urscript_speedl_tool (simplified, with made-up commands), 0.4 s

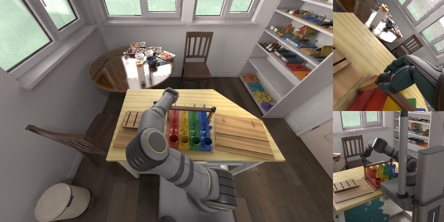R 13 577 508, 0 100 0, 5 0 100, 28, tips 12 18 104, 18 58 106, 3 59 106. Base. Head 0 52. Camera 751, 0 78 62, 100 0 0

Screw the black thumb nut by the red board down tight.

speedl(in_tool([0.000, -0.003, 0.002, 0.02, -0.01, -1.69]), a=5)
rq_move(143)
set_thumb([0.000, 0.001, 0.000])
set_index([0.000, 0.005, -0.001])
set_middle([0.000, 0.005, 0.000])
set_base([0.000, 0.000, 0.000])
set_head([0.00, 0.00])
